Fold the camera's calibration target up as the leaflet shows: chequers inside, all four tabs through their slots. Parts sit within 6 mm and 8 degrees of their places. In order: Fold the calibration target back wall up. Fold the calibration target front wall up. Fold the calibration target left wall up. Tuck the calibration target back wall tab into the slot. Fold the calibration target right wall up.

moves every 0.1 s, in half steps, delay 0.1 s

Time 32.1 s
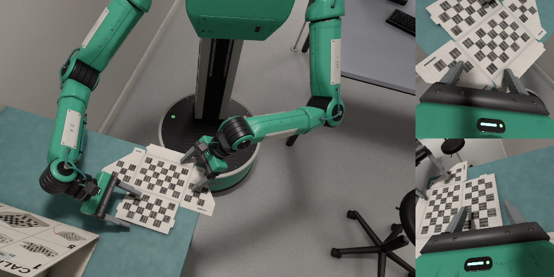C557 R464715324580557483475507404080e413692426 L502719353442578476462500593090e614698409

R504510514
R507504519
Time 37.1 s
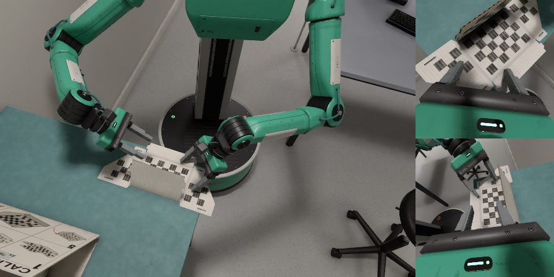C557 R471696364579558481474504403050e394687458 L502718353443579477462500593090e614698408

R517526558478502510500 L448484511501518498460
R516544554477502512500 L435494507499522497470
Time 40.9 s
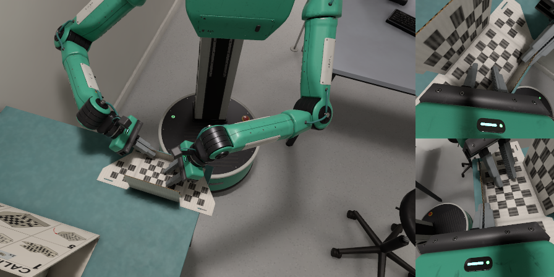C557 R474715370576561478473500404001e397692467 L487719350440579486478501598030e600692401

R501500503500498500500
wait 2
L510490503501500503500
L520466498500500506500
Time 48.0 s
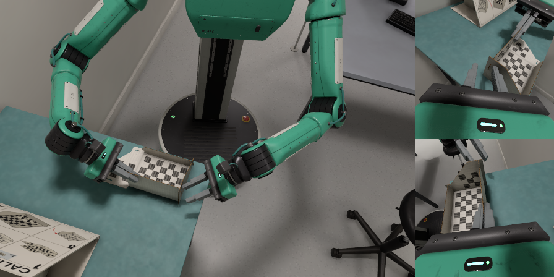C557 R466701342579557477472499404001e401690443 L501701330419554477473500596030e613693403

R503504503497500501500 L492500504
L490500505
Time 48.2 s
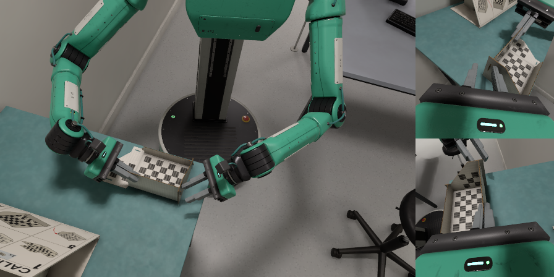C557 R466701342579557476472498404001e401690444 L501700330419554477473500596030e612693403

R504504501502500501500 L490500505
L490498505
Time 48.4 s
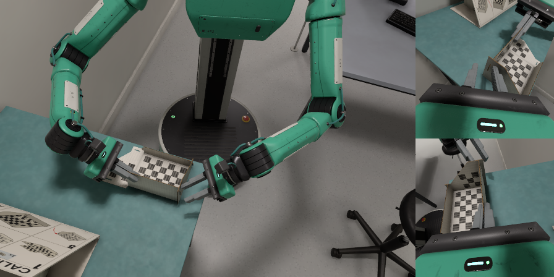C557 R466701342578557476472498404001e401690444 L500701330419554477473500596030e612693403

hold
hold
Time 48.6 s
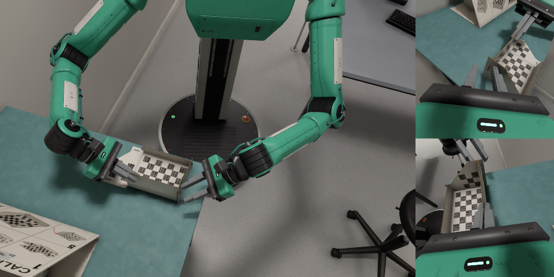C557 R465701342579557477472499404001e401690443 L500701330419555477473500596030e612693403

hold
L503488503500510500500
L512474502499522497500
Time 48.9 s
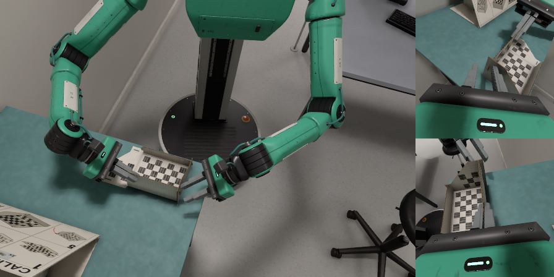C557 R465701342579557477472499404001e401690443 L500701330419555477473500596030e612693403

L510456503499530496500
R506502502500500500519 L503448509500534494500
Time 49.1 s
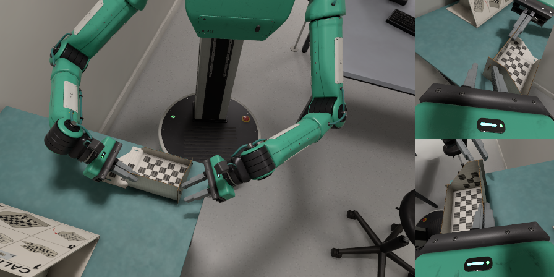C557 R465701342579557477472499404001e401690443 L500699331419555483480501598031e612690401

R506500502500500500500 L487454515499536496500
R504494501 L472468514499536496500
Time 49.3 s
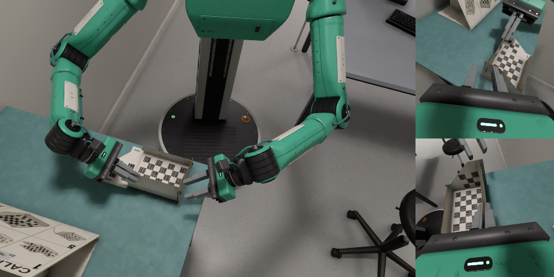C557 R466701342579557477472499404013e401690443 L501693331418557493492501600031e611686397

L457482516500536494500
R497494503 L448496517500536494500
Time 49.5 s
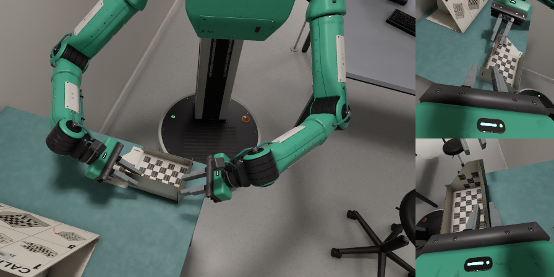C557 R466701342579557477472499404020e401690443 L498690332419558503505501600031e607682393

R480488508500504500500 L444520518499530496500e421480485
R458480514500508500500 L445540516501520498500
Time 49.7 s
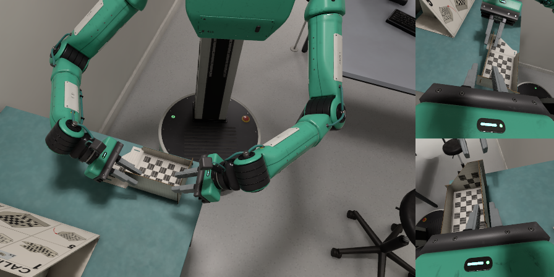C557 R466701342579557477472499404020e401690443 L492690334422560514518501598031e600677390

R434478521501516498500 L455548515501510498500
R420482527501522498500e466482561 L471544512499504497469
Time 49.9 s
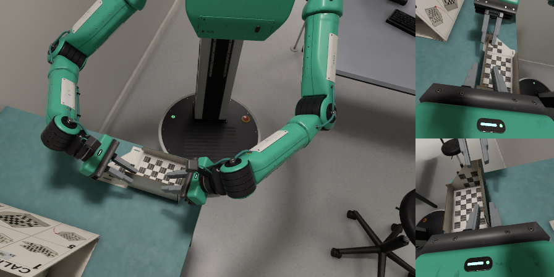C557 R462699343578557475470499405020e398688446 L486694335424561521526500596031e592677390

R424498528500528500500e473488571 L487528506498500499500
R431512524500534500500e480494576
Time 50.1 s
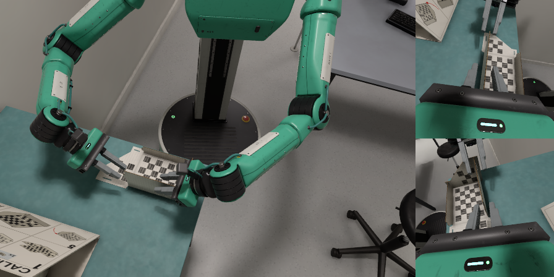C557 R453697346576557469462500407020e394686452 L482699336425562522528500596023e589678390

R438520522499536497500
R438522522499536497500
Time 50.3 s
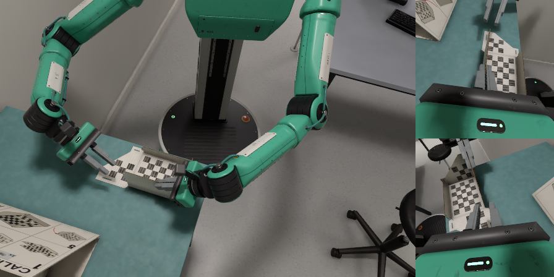C557 R446698348572557460451500413020e392685461 L482700337424562522528500596001e588678391

R438522522498536499500
R440526523498534499500
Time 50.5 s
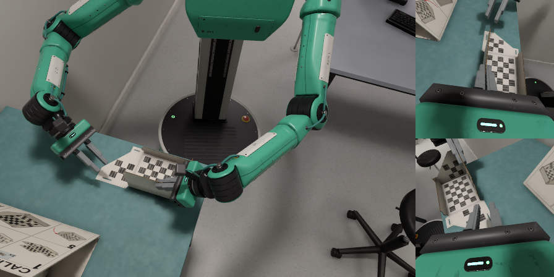C557 R439701350567556450440500420020e391685469 L482700337424562522528500596001e588678391

R447540521498532499500 L506494502502500507500
R457552518501528498500 L511492499504500514500
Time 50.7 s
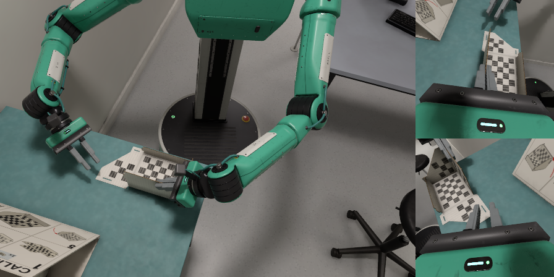C557 R433703352560555442431500428020e391685477 L482700337424562522528500596001e588678391

R478556510500516500500 L515490499505500516500
R497550503500506500500e525528506 L515490499503500516500
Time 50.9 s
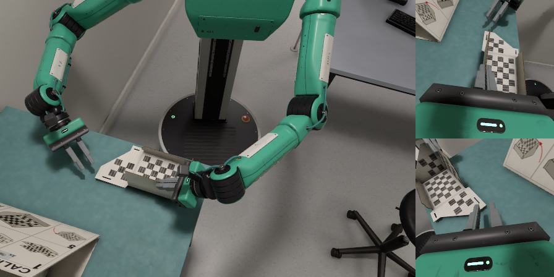C557 R428709354554554436424500435020e393687482 L483700336422558523528500596001e589680391

R518530495e519522493 L509494499503500509500
R532506491 L504498501501500503500
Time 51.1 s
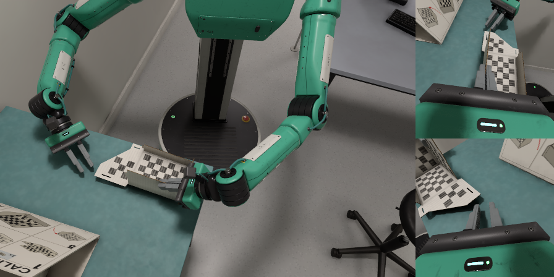C557 R427715354553554435422500437020e395690484 L484699336418553523528501596001e590681392

R534484492 L497502503497500495500
R529470495 L492504506495500488500
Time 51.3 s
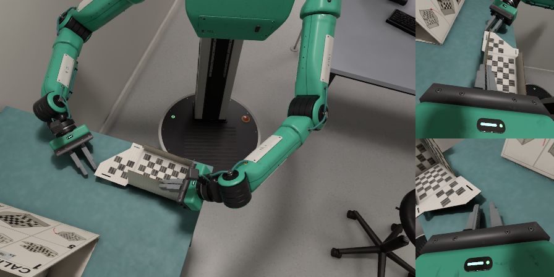C557 R430716353553554435422500438020e396691483 L484699336418552524528500596001e590681393

R532456493 L489508507495500484500
R541446490 L489510507496500486500
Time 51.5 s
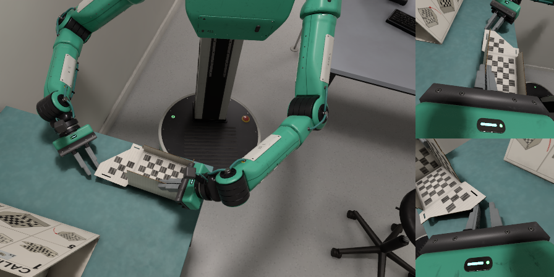C557 R433713352552554434422500438020e396690481 L483699336420556523528501596001e590680392

R548448488 L494510504499500491500
R548454488 L499510504
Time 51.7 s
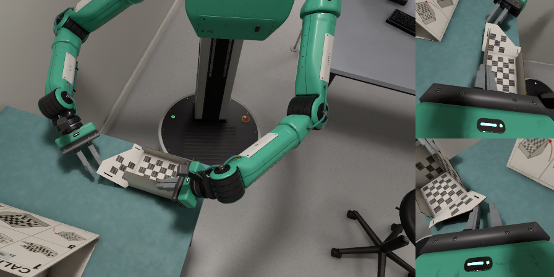C557 R437708351552555435422500438020e394689479 L482700336424561522528500596001e589678391

R544466489 L501510503
R537476489
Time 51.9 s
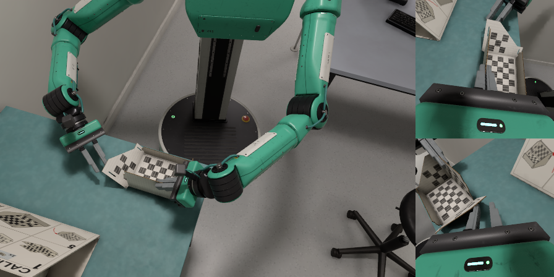C557 R442704350552555435422500438020e394688476 L482700337424562522528500596001e588678391

R532486491
R527490494
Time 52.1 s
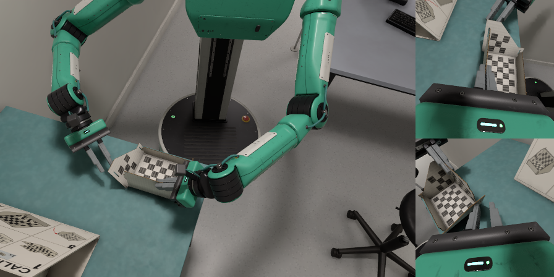C557 R445701349552555435422500438020e394689473 L482700337424562522528500596001e588678390

R525492495
R523492495
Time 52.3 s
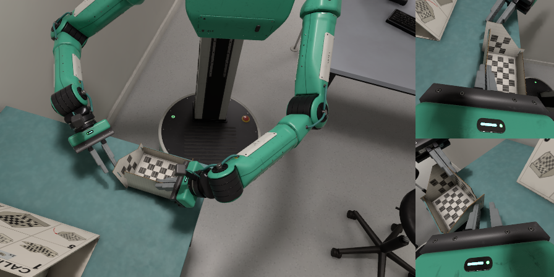C557 R448700348552555435422500438020e395690472 L482700337424562522528500596001e588678390

R520496496
R518496497
